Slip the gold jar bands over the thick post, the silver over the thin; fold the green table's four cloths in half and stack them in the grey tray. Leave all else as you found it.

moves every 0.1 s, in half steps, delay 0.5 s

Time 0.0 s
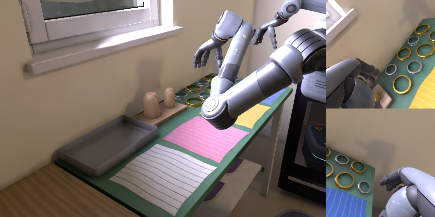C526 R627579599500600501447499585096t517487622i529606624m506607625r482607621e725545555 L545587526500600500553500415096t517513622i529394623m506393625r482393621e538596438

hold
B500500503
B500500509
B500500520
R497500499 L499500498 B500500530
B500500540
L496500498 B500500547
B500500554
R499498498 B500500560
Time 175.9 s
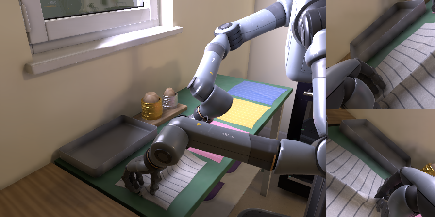C526 R510630442499600501417499556000t518551618i525563624m506567625r486559621e557552507 L480638402499600501577501436036t516480623i526427625m506427624r485427621e584587365

Lt501500501
Lm500499501
hold
hold
hold
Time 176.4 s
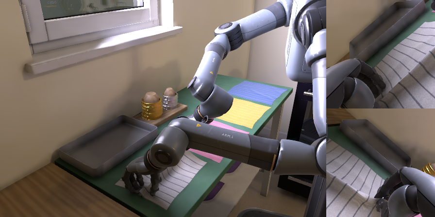C526 R510630442499600501417498556000t518551618i525563624m506567625r486559621e557552507 L480639402499600501577501436035t516480623i526427625m506427624r485427621e584588365

hold
hold
hold
hold
Lm500499500
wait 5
Lt501503500i500497500m500496500r500497500
Lt501510500i501491500m500489500r499491500
L502506499t501518499i501486500m500482499r499486500
Lt501526498i502483500m500477498r499484500
Lt501533497i502483500m500473497r498483500
Lt500530496i501488500m500478497
Lt500520495m500485498
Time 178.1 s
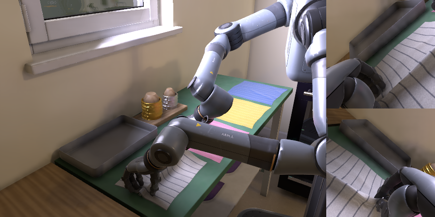C526 R510630442499600501417499556000t518551618i525563624m506567625r486559621e557552507 L480639402499600500577501436038t517480624i526426625m506425624r485425621e583588365

L500504500t500507498i500497500m500501502
Lt499491503i500497500m500508503
L498504501t499486505m500511503
Lt499487504i500497499m500510502
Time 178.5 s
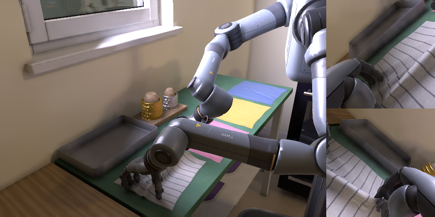C526 R510630442499600501417499556000t518551618i525563624m506567625r486559621e557552507 L480639402499600500577501436090t518508622i528405625m506397623r483405622e583588365

Lt500495502i500500499m500505502r500501500
Lt500491502i500505500m500505501r500503500
Lt500483504i499510502m500508501r500505500
Lt500481504i499511502m500509501
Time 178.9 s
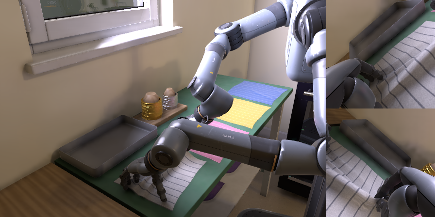C526 R510630442499600501417498556000t518551618i525563624m506567625r486559621e557552507 L480639402499600501577502436096t517516621i528402625m506393623r483402621e584588365

hold
L500508500i500505500
Lt501488502
hold
